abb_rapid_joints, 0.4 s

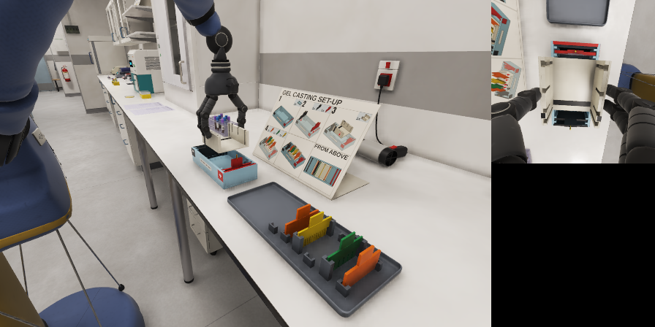R joints -29 140 39 120 -66 35 -16, 637 -306 169, 0 -1 -100, -99 13 0, 109, tips 0 -67 177, 15 64 179, -15 64 179. Torso joints 555. Base. Camera 199 -951 397, 58 70 -42, 77 -64 -1
MoveAbsJ [-28.6,140.0,39.3,119.6,-66.1,34.8,-16.1], vmax, fine, tool0;
g_MoveTo 108.6;
Set_thumb [0.0,-66.8,177.2];
Set_index [15.2,64.3,178.5];
Set_middle [-15.2,64.3,178.5];
Set_torso [554.5];
Set_base [0.0,0.0,0.0];

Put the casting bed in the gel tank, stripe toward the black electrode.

MoveAbsJ [-34.3,139.3,44.3,120.6,-66.5,31.5,-12.7], vmax, fine, tool0;
g_MoveTo 93.5;
Set_thumb [0.0,-51.7,177.6];
Set_index [15.2,52.5,178.8];
Set_middle [-15.2,52.5,178.8];
